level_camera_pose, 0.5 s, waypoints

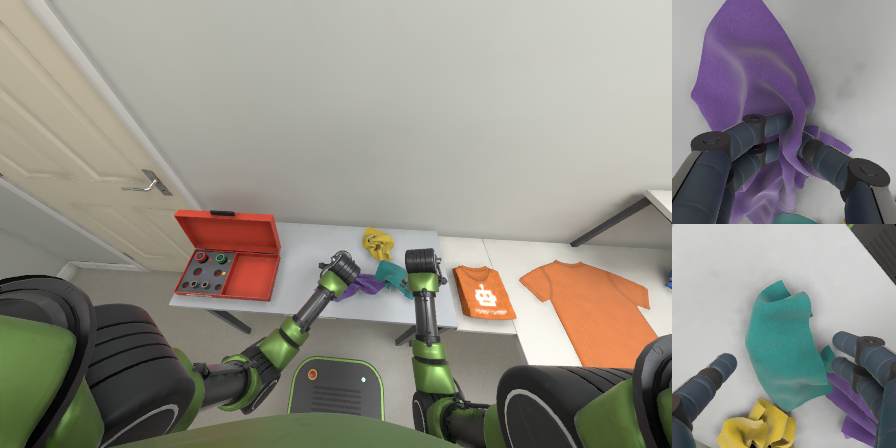R 288 782 325, 1 100 -1, -73 0 -68, 78, tips 0 -48 146, 12 47 147, -12 47 147. L 23 840 354, -1 100 0, 1 0 100, 0, tips 0 8 143, 12 -4 145, -12 -2 144. Base. Camera 881, 0 81 59, 100 0 0
R572696331501600499427500432078t500500500i500500500m500500500 L506710338499600500501500600000t500500500i500500500m500500500 B500500500

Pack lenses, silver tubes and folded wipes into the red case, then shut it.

R554701334500600500423500436079t500499500 L506710338500600500501500600000t500476486i500520489m500517491
